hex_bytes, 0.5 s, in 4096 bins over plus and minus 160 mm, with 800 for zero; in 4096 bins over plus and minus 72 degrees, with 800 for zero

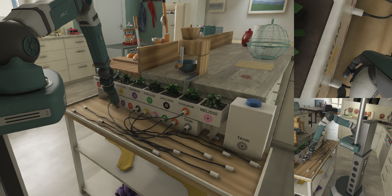R -205 459 1051, -22 62 75, 40 76 -51, 13, tips 13 28 106, 17 67 108, 7 44 66. Base. Camera 504, 0 39 92, 100 1 0

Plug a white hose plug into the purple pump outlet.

6C381C4E48606CA557DD880F81980B7F97ED8028007F68407FA800803
